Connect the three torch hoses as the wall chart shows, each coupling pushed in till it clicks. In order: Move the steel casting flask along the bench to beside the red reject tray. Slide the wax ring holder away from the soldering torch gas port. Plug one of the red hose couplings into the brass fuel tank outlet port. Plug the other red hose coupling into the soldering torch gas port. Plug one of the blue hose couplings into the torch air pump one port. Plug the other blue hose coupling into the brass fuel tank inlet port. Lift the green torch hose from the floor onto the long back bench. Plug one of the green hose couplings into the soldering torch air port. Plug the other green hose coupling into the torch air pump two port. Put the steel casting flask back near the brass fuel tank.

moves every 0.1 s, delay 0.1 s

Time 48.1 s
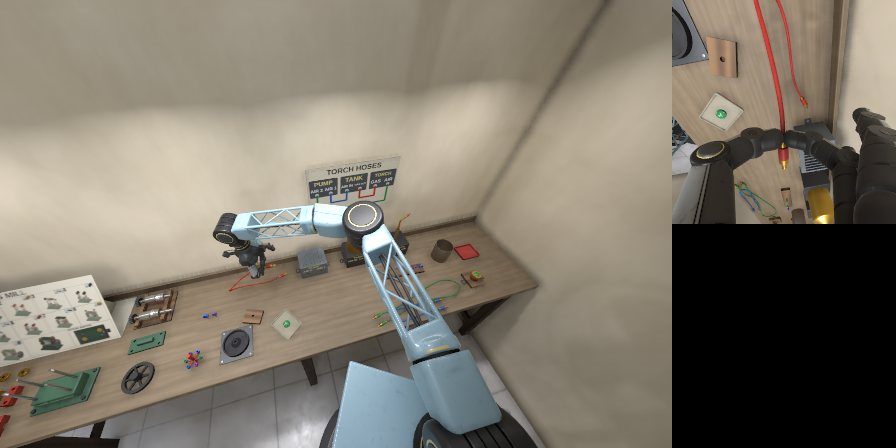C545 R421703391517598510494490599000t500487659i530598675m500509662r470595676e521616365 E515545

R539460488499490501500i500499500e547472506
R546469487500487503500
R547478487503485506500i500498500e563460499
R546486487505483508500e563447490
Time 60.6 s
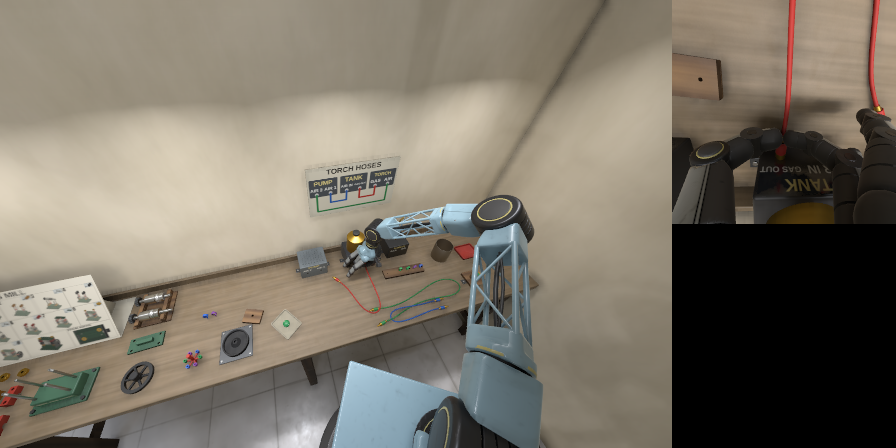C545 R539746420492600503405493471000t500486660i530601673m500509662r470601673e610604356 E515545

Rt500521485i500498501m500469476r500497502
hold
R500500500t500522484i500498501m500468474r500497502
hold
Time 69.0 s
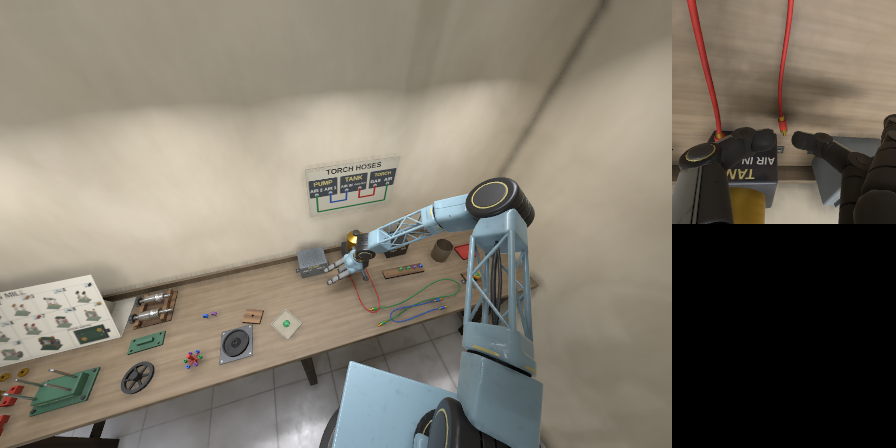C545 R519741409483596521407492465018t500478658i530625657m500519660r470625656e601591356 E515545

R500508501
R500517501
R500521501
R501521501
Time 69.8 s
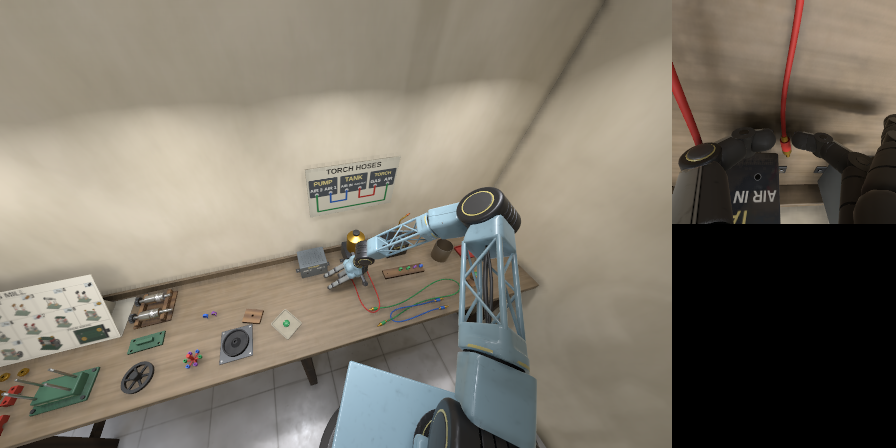C545 R519753409483596521407492465018t500478658i530625657m500519660r470625656e600600359 E515545

R500504500
hold
hold
Rt500502500m500499500
Rt500505500m500495500
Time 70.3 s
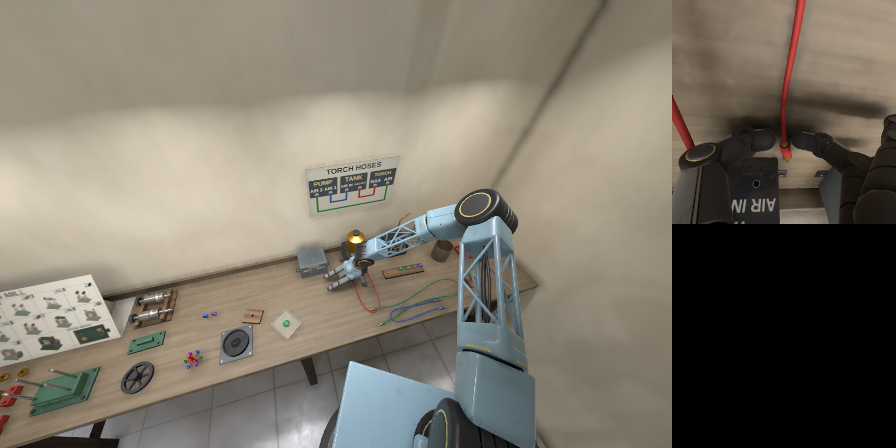C545 R519755409483596522407492465018t500478658i530625657m500519660r470625656e600602360 E515545

hold
Rt500504500m500495500
Rt500504500m500495500
Rm500495500
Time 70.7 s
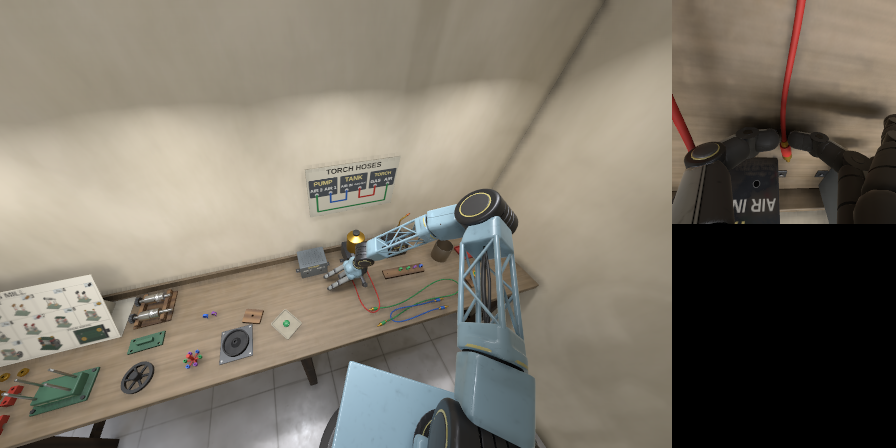C545 R519755409483596522407492465008t500482658i530625657m500514660r470625656e600602360 E515545

Rt500504500m500495500
Rt500504500m500495500
Rt500504500m500496500
Rt500504500m500495500
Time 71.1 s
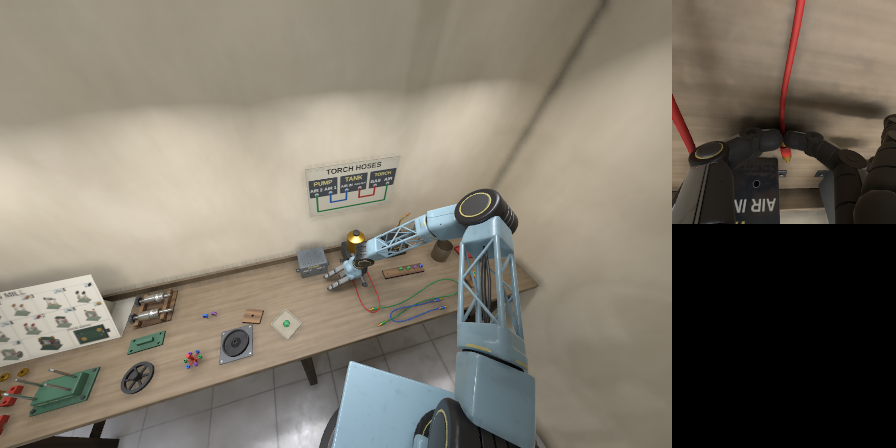C545 R519755409483596522407492465000t500486658i530625657m500509660r470625656e600602360 E515545

Rt500505499m500494499
Rt500501499m500498499
Rt500506496i500497503m500490494r500497502
Rt500511493i500493506m500484489r500494505
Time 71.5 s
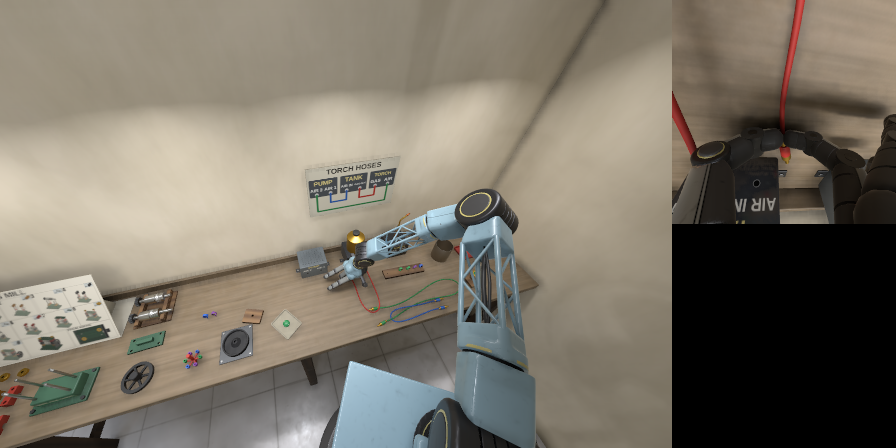C545 R519754409483596522407492465000t500487659i530625657m500508661r470625657e600602360 E515545

Rt500514491m500479486r500493506
Ri500492506r500492506
Ri500492506r500492506
Ri500492506r500492506
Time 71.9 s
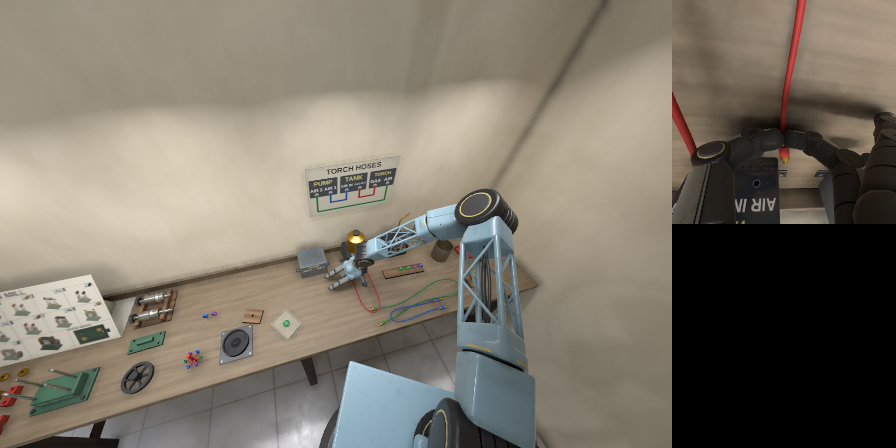C545 R519754409483596522407492465000t500487659i530616664m500508661r470616664e600602360 E515545

Ri500492505r500492505
R500499500i500492505r500492505
R501495498t500510493i500492505m500484490r500492505
R502491495t500511493i500492505m500483489r500492505
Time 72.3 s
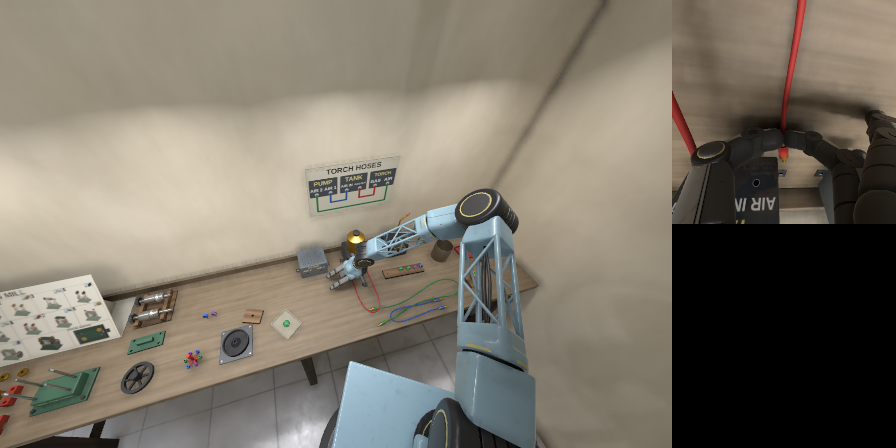C545 R519754409483596521407491465000t500487659i530609669m500508661r470606670e600602360 E515545

R504486488i500492505m500484490r500492504
R505480482t500510493i500493503r500495502
R506469483501502500500t500508495i500495502m500487492r500496501e511475488
R506459488504503499500t500507495i500496501m500489493r500496502e513467484
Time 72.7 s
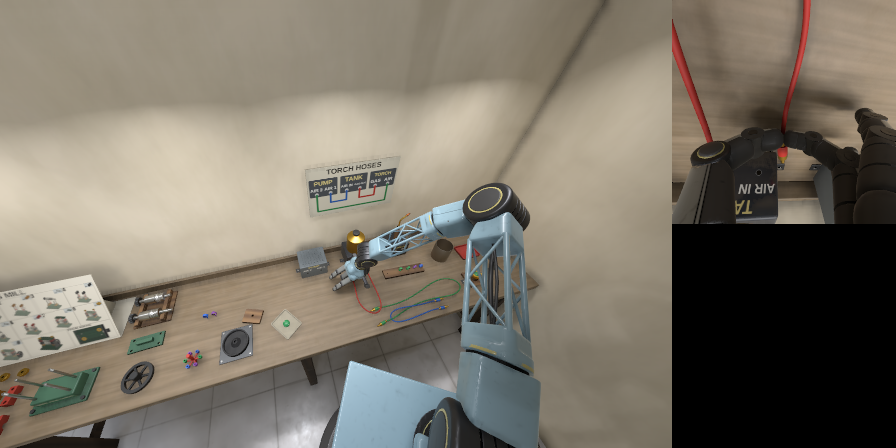C545 R521747403483596522407492465000t500487659i530599675m500508661r470598675e602596358 E515545

R506455492509504498500i500496502m500488493e513468483
R505455494513505498500t500509494i500497501m500486491r500498501e516474482
R513456498514506498500t500510493m500484490
R527458503512507498500t500511493m500483489
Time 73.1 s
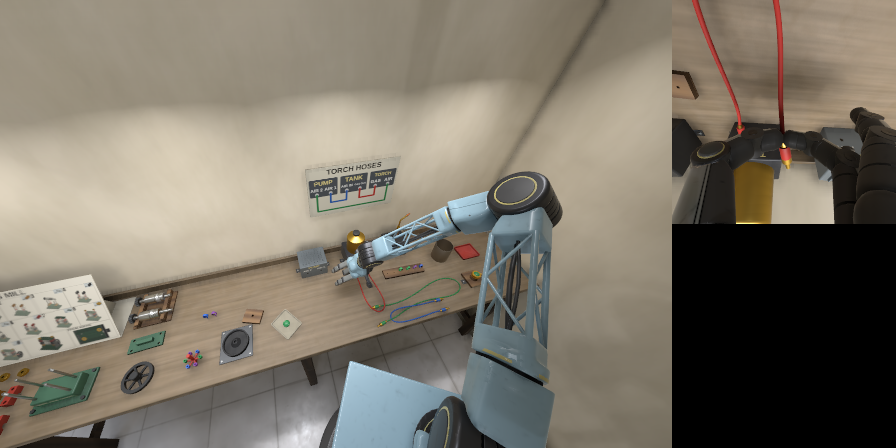C545 R524728400488592537404499471000t500487659i530594676m500508661r470594677e609583350 E515545

R540467508508506498500t500512492m500481488
R549481512504505498500t500513491m500479486
R554493515501505497500
R556501516500505497500
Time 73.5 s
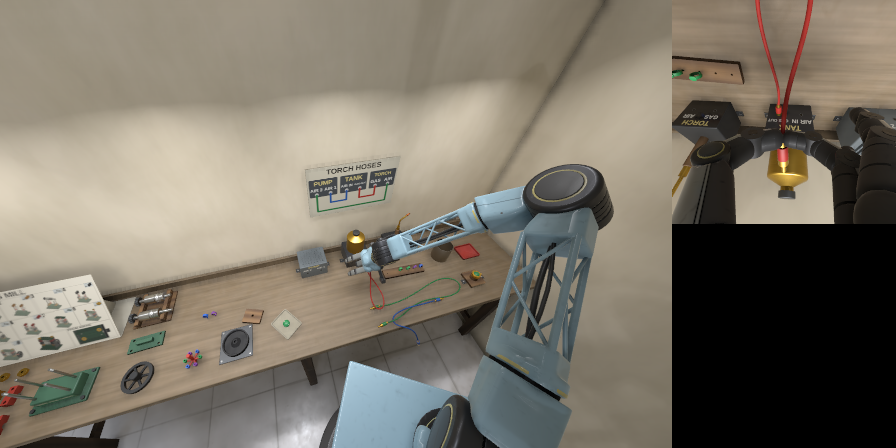C545 R542716404494588546402504479000t500487659i530594676m500508661r470594677e618572340 E515545

R547506514497504498500
R534508510494502500500t500510493m500484490e493486496
R523507509492501501500t500508495m500488493e484483501
R519506508491500502500t500505497i500503499m500492496r500503499e484487502
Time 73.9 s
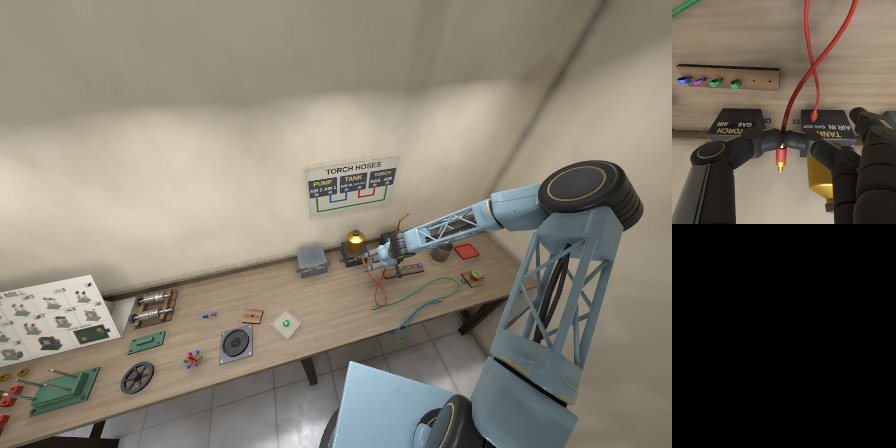C545 R560718409497591542402504483000t500487659i530594676m500508661r470594677e620568335 E515545

R520507508491500502500i500509496m500493496r500509496e495497501
R520509509490500503500i500512494r500512494e512513500
R516512509489500503500i500511494r500511494e528529500
R515514508489500503500i500507496e532538500
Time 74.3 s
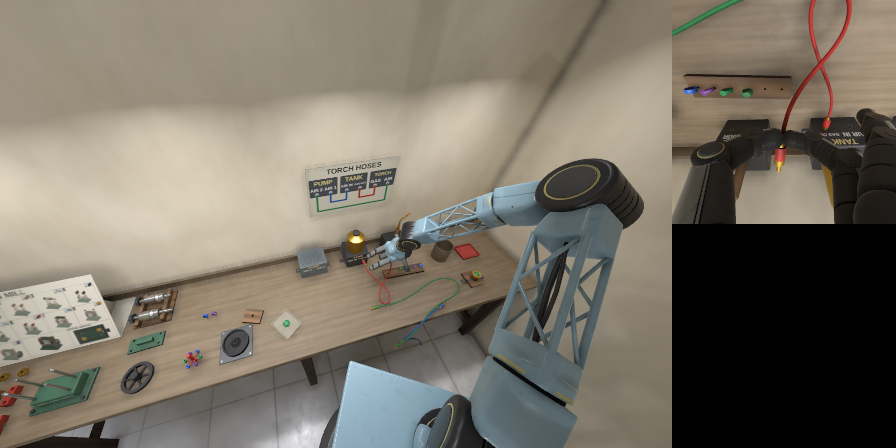C545 R568722413493596529401498483000t500487659i530604672m500508662r470604672e619567335 E515545

R515515508489500504500i500504497r500504497e528537500
R514520509491500504500i500503498r500503498e517534505
R514526511493500502500i500503498r500503498
R513526513496500501500
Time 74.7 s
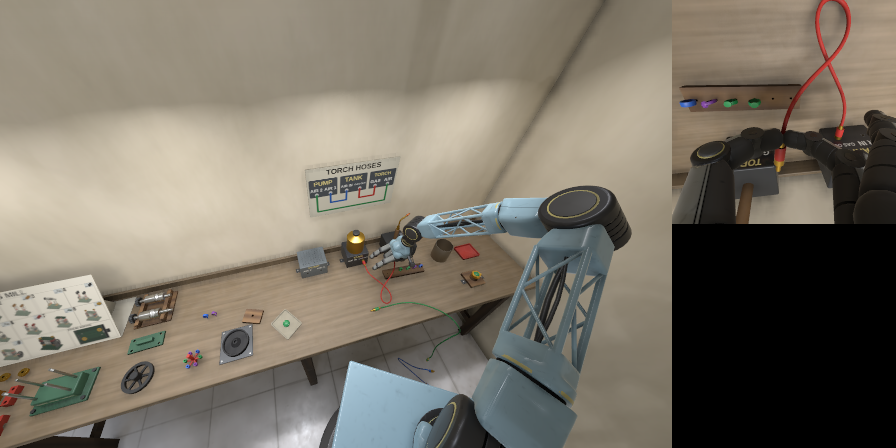C545 R574730416488598514402491484000t500487659i530609668m500508662r470609668e630583336 E515545

R511521513i500502499r500502499
R509514510i500502499r500502499
R506510508
R503505505
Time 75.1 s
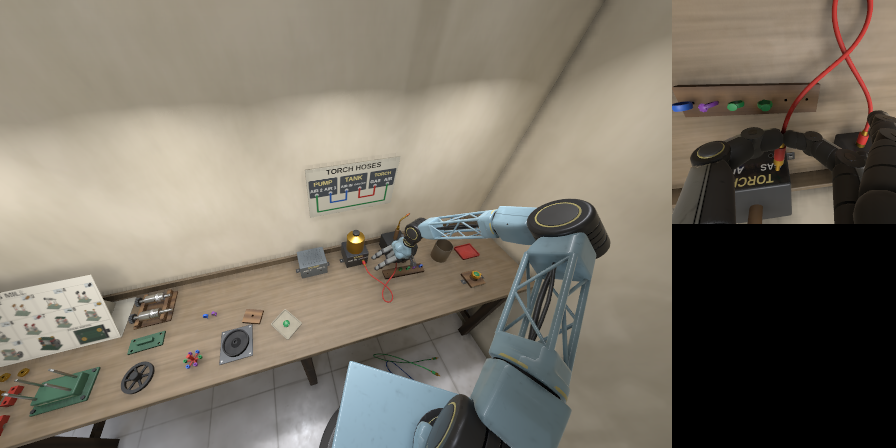C545 R579738421487598512402489484000t500487659i530612667m500508662r470612667e633594339 E515545

Ri500499501
Ri500498501
Ri500497502
R500500500r500499500
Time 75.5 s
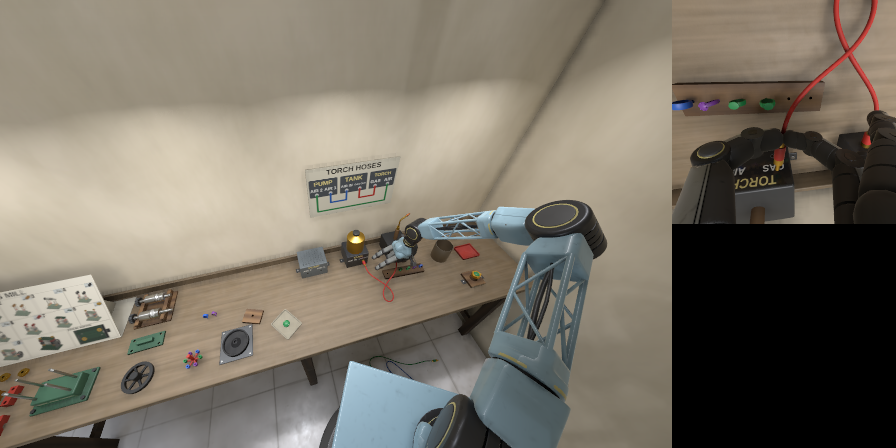C545 R579739422488598512402490484000t500487659i530610668m500508662r470613667e633595339 E515545

R500501500
R500505500499500500500r500498501
R500511500498500499500r500498501
R501515501497500499500
R502515501496500499500
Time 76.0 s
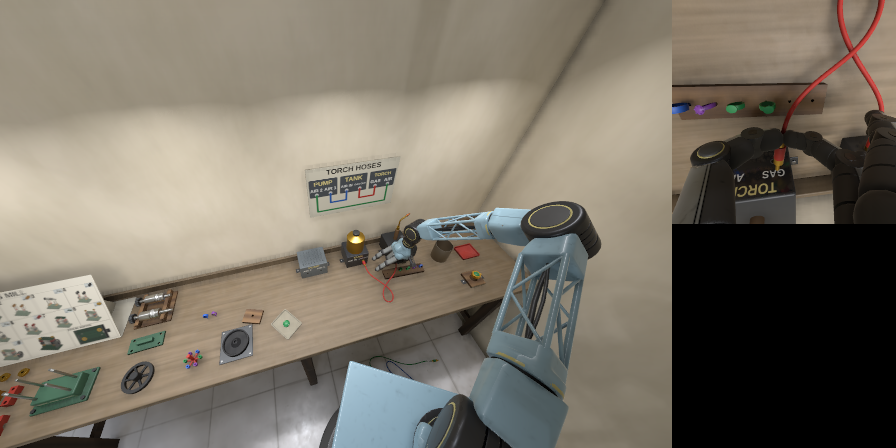C545 R579743422488599510402490484000t500487659i530610668m500508662r470610668e632597341 E515545

R503512501
R503509501498500499500
hold
R500502500
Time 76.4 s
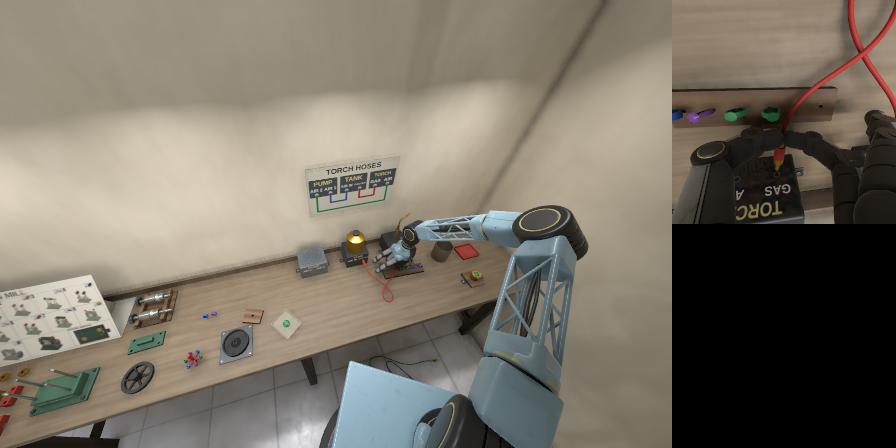C545 R580747423489599506402490485000t500487659i530610668m500508662r470609668e631602343 E515545

hold
hold
hold
hold
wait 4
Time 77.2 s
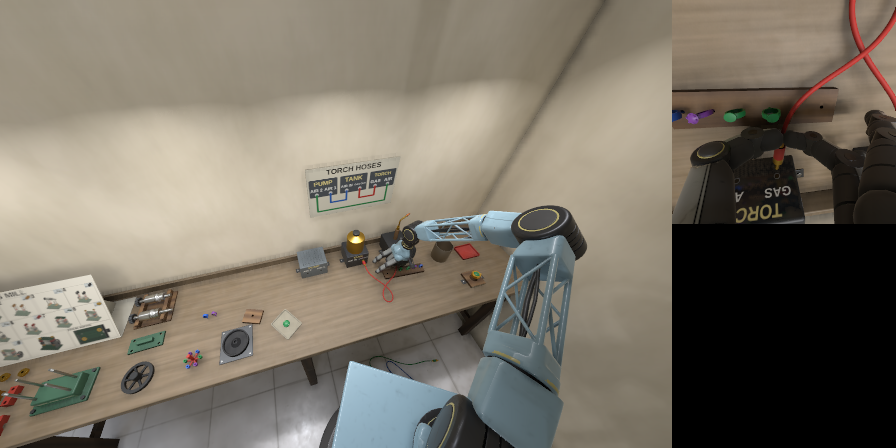C545 R580748423490599506402491485000t500487659i530610668m500508662r470609668e630602343 E515545

hold
R500498504500498500500
R500496507500496500500
R500497505500496500500
Re504505498
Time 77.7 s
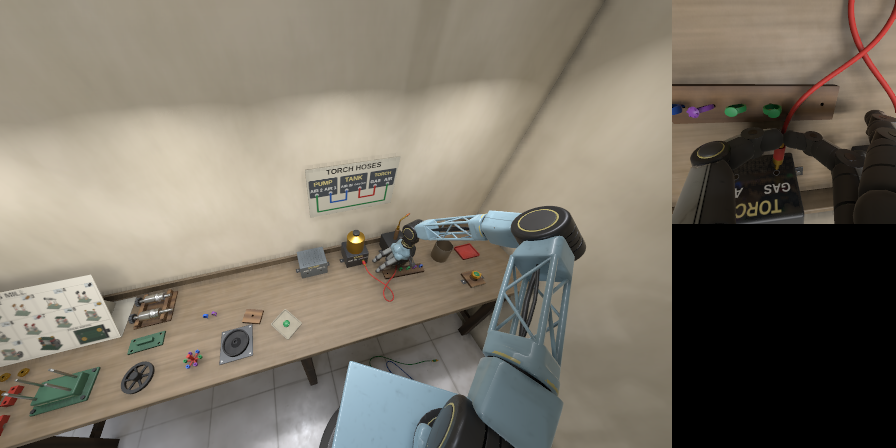C545 R580747424489599506402491482000t500487659i530610668m500508662r470609668e630603343 E515545

hold
hold
hold
R500500502
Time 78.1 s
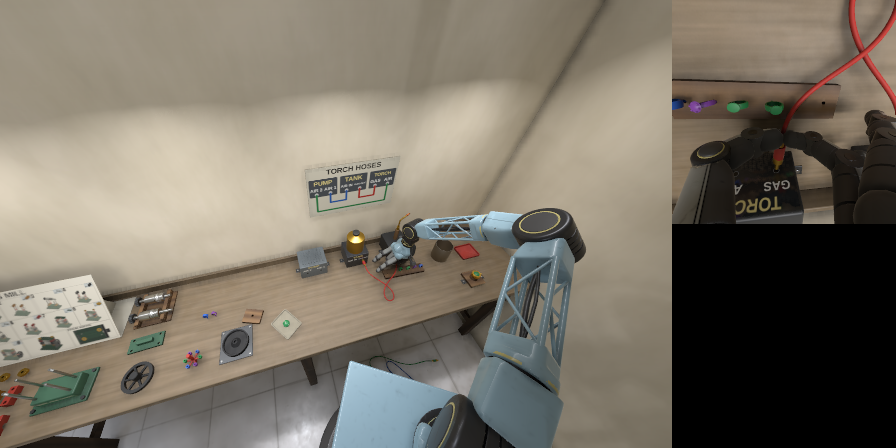C545 R580747424489599506402491480000t500487659i530610668m500508662r470609668e631604343 E515545

R500500503
R499500504
R499500504
R500499504
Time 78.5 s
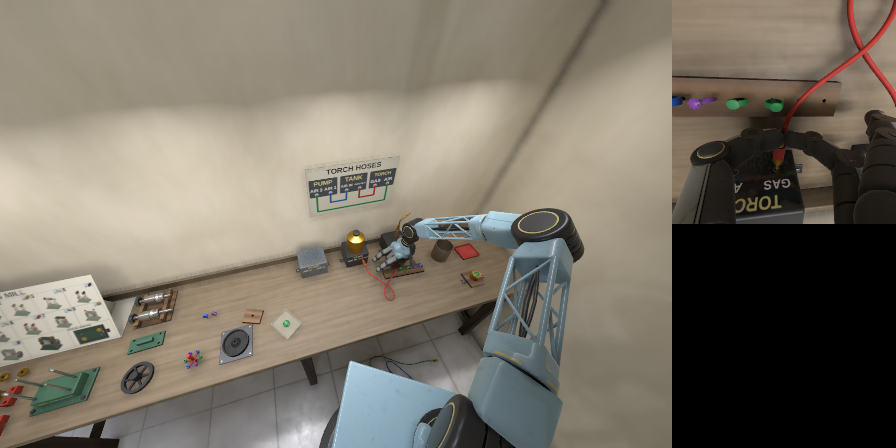C545 R580747426489599506402491480000t500487659i530610668m500508662r470609668e631605343 E515545

R501499504
R503499504499500500500
R504498505
R503498506499500500500i500501499r500502499
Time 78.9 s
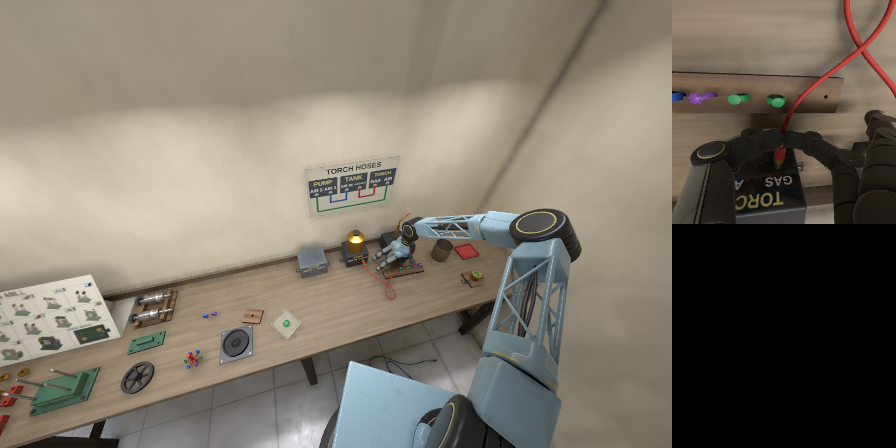C545 R581746427489599505402491481000t500487659i530610668m500508662r470609668e631606344 E515545

R502498506499500500500i500502499m500492495
R500499505499500500500t500506496
Rm500491494
Rt500507496i500499500m500490494
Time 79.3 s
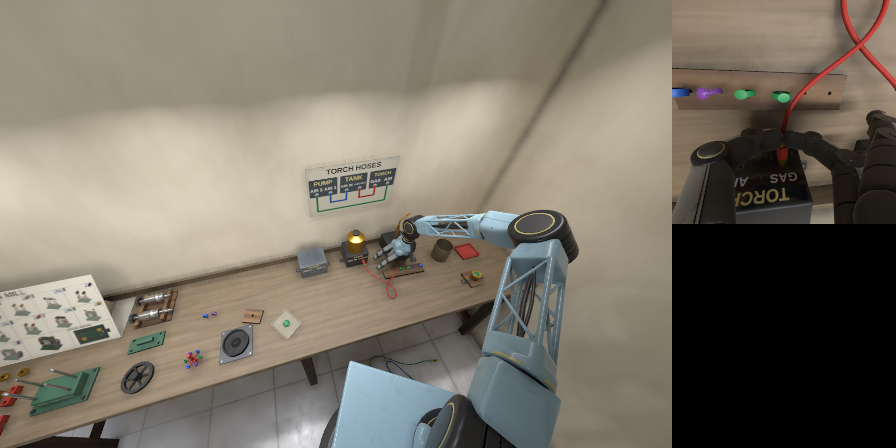C545 R582746428489599503402490481000t500487659i530612667m500508662r470611667e630607344 E515545

Rt500507495m500489493r500499501
Rt500508495i500499500
R501499504m500488493
R501499506i500501500m500487492r500500499
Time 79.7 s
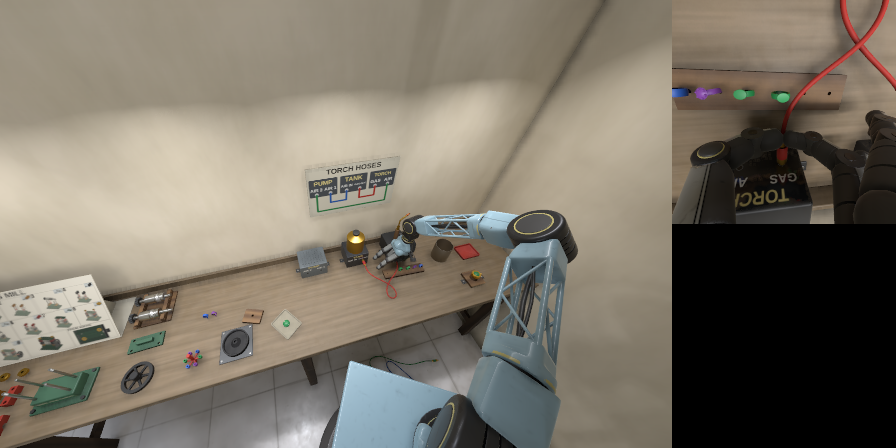C545 R582746428489599503402490481000t500487659i530610668m500508662r470611668e630607345 E515545

R500498507t500509494m500486491
R499497509r500501499
R498497510t500510493m500485490r500501500
R497497511i500499500m500484490r500500501
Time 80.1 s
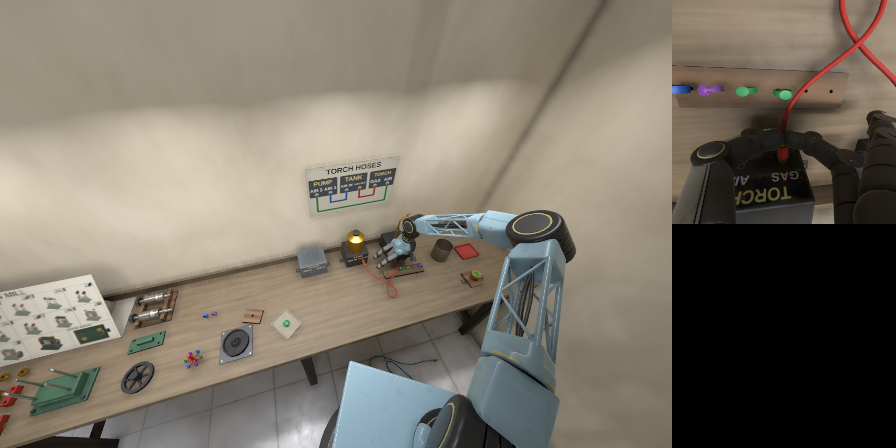C544 R582746430489599502402490481000t500487659i530611667m500508662r470611667e630608345 E515545

R497497513t500511493m500483489
R497498512i500499501r500498501
R497497514t500512492i500499501m500482488
R500499500501500500500i500498501
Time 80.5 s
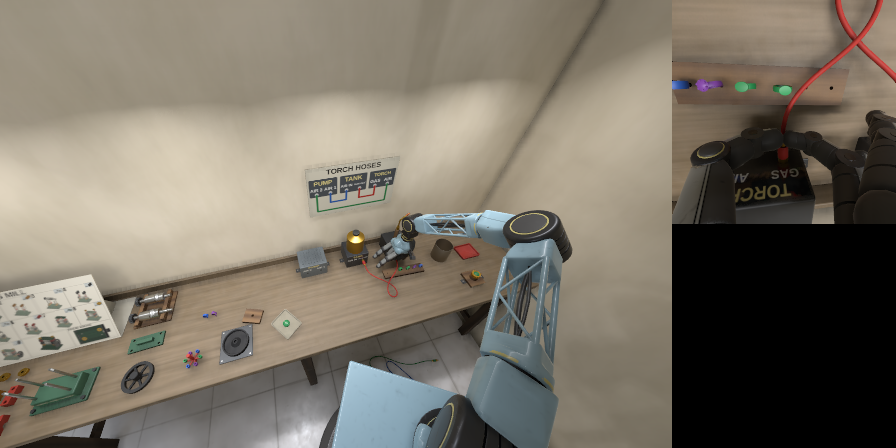C544 R582746431490599502402490481000t500487659i530611668m500508662r470610668e629609346 E515545

Ri500498501m500481487r500498501
Rt500513491i500498501m500480486
R500499502i500498501m500479486r500498501
Rt500514491m500479485r500498501
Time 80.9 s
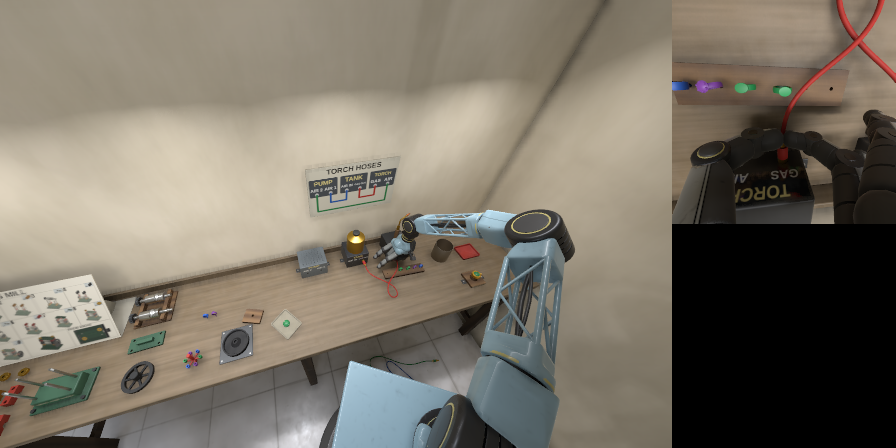C545 R582746430490599503402490481000t500487659i530608670m500508661r470608669e629607345 E515545

R500499502i500498501m500478485r500498501
R501498501t500515490i500498501m500477484r500498501
R501498499r500498502
R501498498t500516489i500498501m500476482r500498502
Ri500498501m500475482r500498502
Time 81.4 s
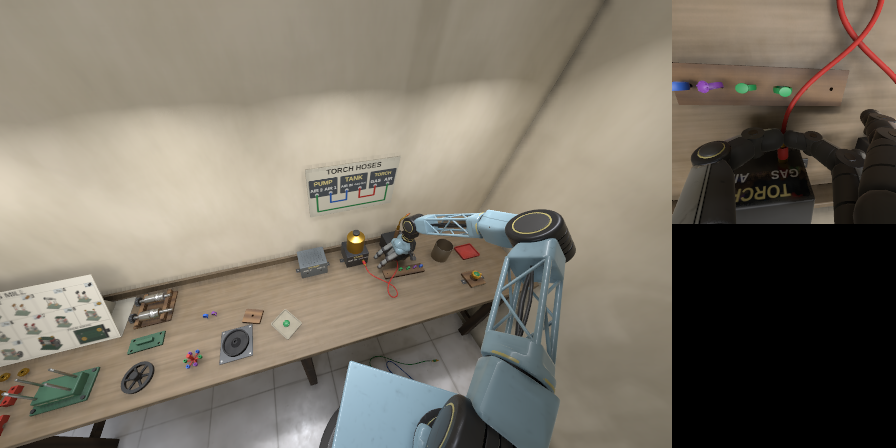C545 R582746430490599503402490481000t500488659i530605671m500508662r470606671e629607345 E515545

Ri500498502m500474481r500497501
Rt500517488i500498502r500499500
Ri500498501m500473480r500499500
Rt500518487i500497501r500498501
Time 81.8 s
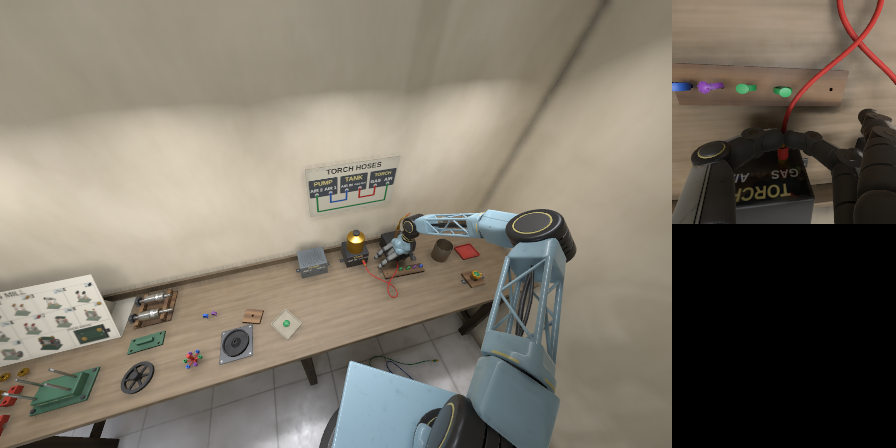C545 R582746429490599503402490481000t500488659i530603673m500508662r470603672e630607345 E515545

Rm500472479
Rt500516488i500501500m500474481r500499500
Rt500507493i500510494m500487489r500509495
Rt500496497i500516490m500504496r500516490
Rt500491498i500516489m500511498r500516489
Rt500490500i500514490m500512500r500514489
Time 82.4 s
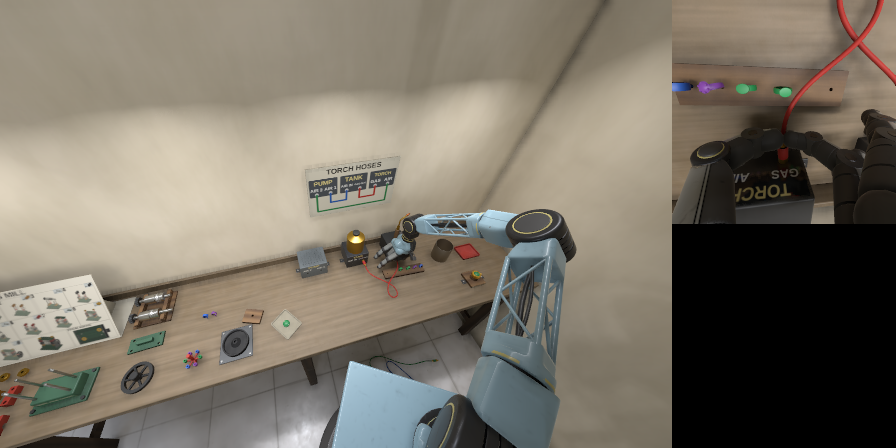C545 R582746429490599503402490481000t500487658i530609668m500509660r470609669e630607345 E515545

Rt500493501i500510492m500509502r500510492
Rm500503501
hold
hold
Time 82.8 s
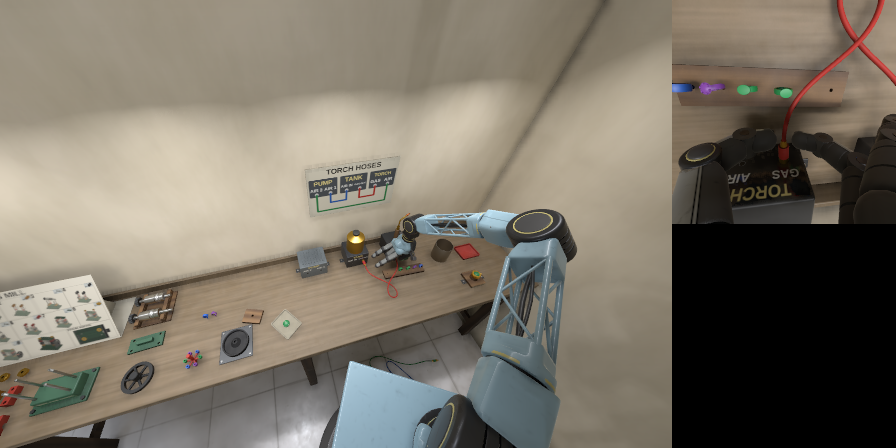C545 R582745429490599503402490481018t500479658i530624658m500520660r470624657e630607345 E515545

hold
R500492500
R500482499
R503473497501499500500
R508471494502498501500e513479484
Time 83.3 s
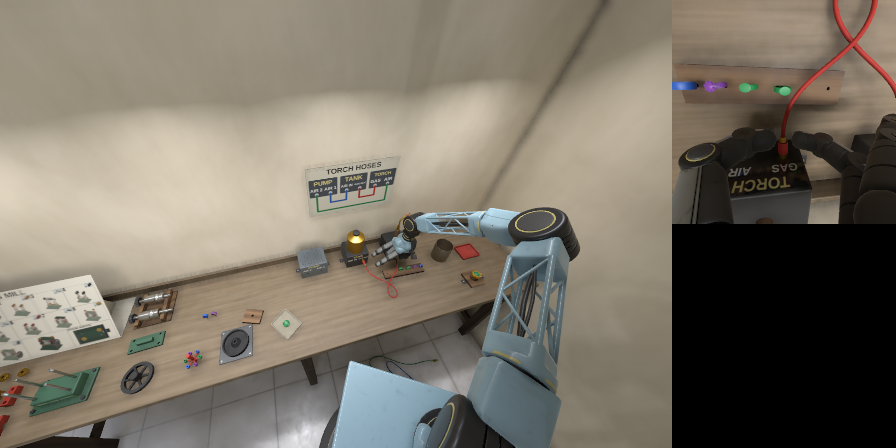C545 R582742429490599503402490481018t500478658i530623658m500520660r470624657e630604344 E515545

R521480485505494503500e530487471
R534493475509489506500
R540501470511487507500
R540503470512487507500e545501451
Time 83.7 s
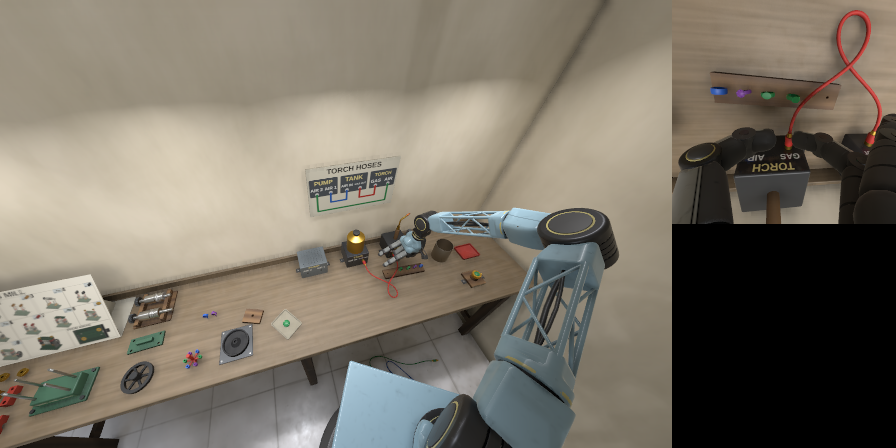C545 R591733423485598509405489471018t500478658i530623658m500520660r470624657e641597332 E515545

R538505471512487506500e539503453
R536507473512488505500e539511450
R530514478511489504500e536525454
R523522485510491503500
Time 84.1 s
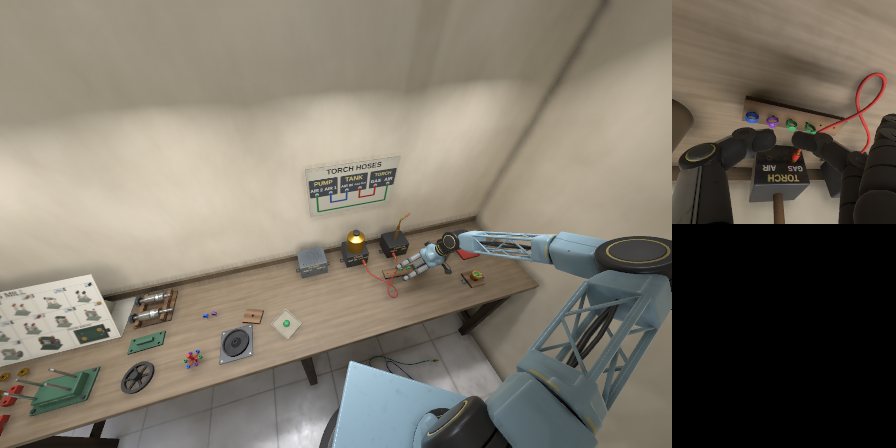C545 R606736411474594523413488451018t500478658i530623658m500520660r470624657e659599311 E515545

R513527492508493503500
R505527497505496502500
R501523500
R500519502501499500500
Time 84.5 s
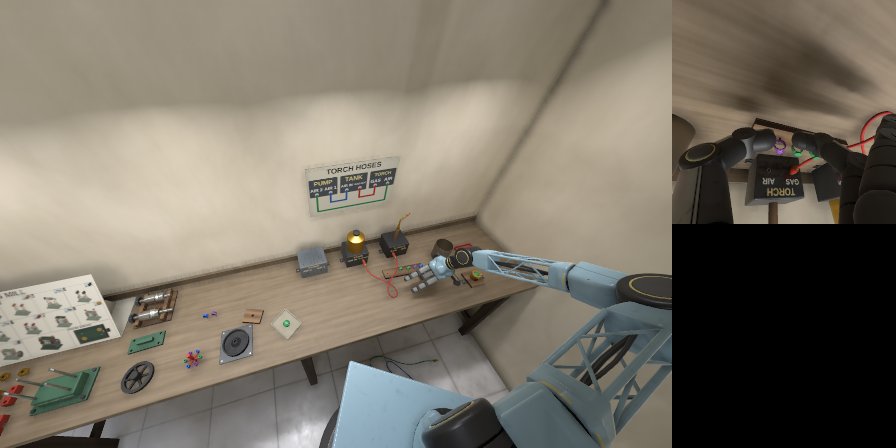C545 R613746407468590530420491441018t500478658i530623658m500520660r470624657e668613301 E515545

R500515502
R500511500
R499506502
R499502505
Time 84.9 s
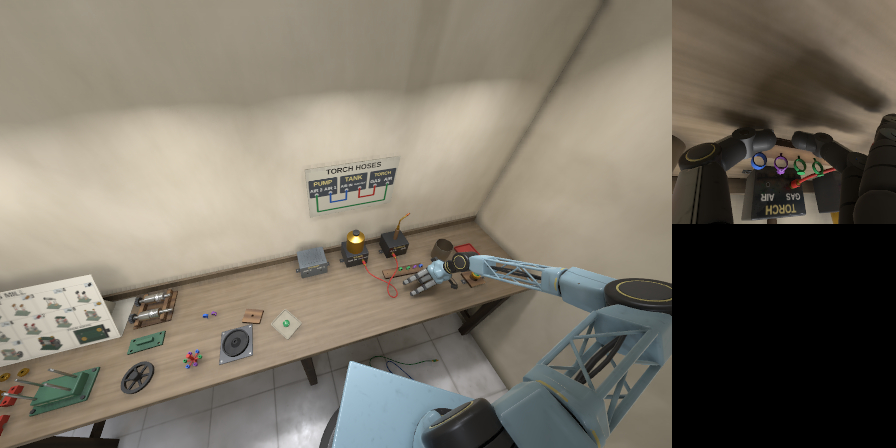C545 R613753407467589531420491440018t500478658i530623658m500520660r470624657e668619302 E515545

R499500506
R498499505
R497499505
R498500506
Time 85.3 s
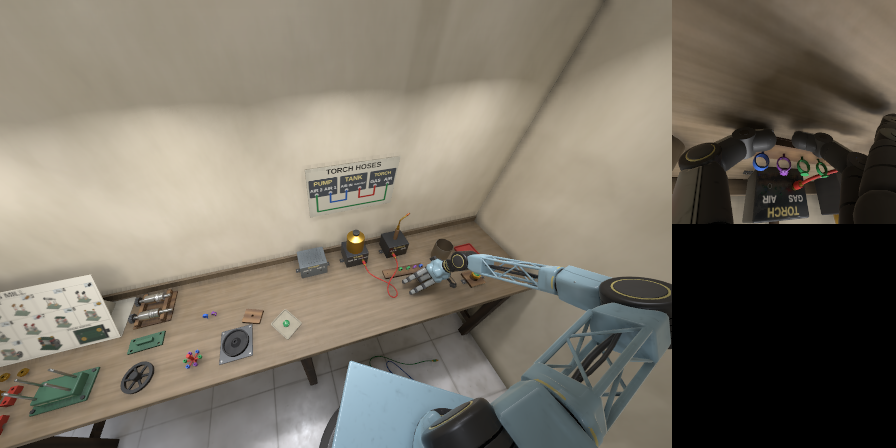C545 R612753409467589531420491440018t500478658i530623658m500520660r470624657e667619304 E515545

R499500506
R499500505
R499500504
R499500503
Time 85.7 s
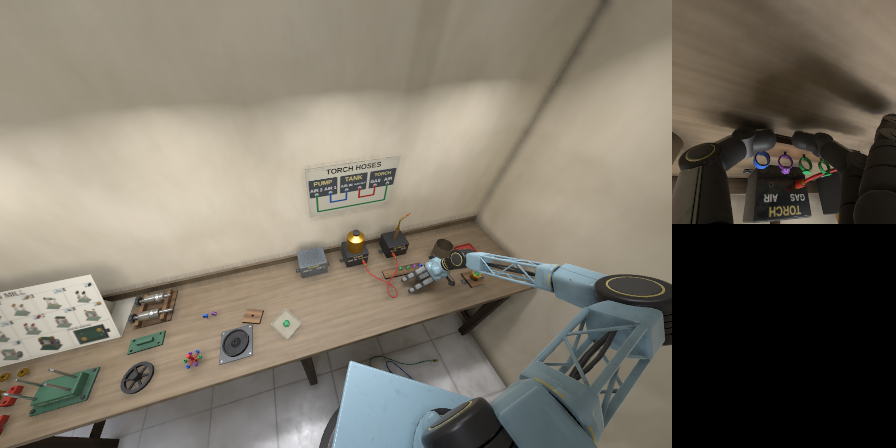C545 R612753412467589531420491440018t500478658i530623658m500520660r470624657e666620305 E515545

R500498498e501498498
R501495493e503495494
R502486492e504489491
R502479494e504486490
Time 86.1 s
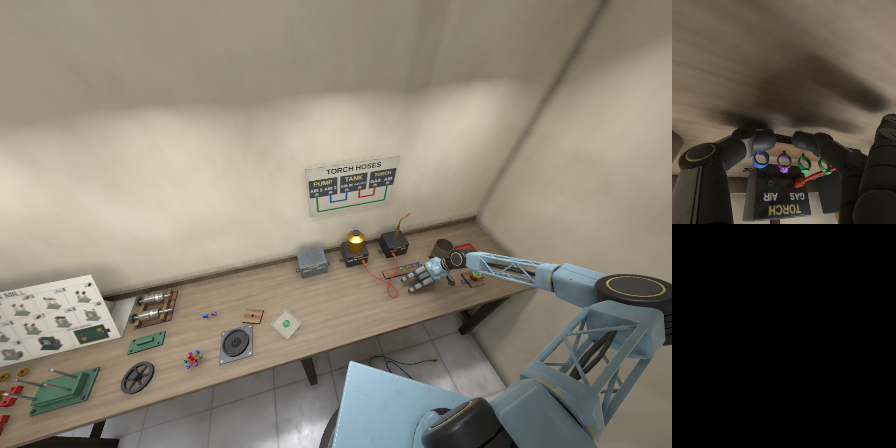C545 R612752411467589531420491440018t500478658i530623658m500520660r470624657e666619305 E515545

R501473497e502481492
R500472498e501480493
R500475499e501483493
R500480499e502488492
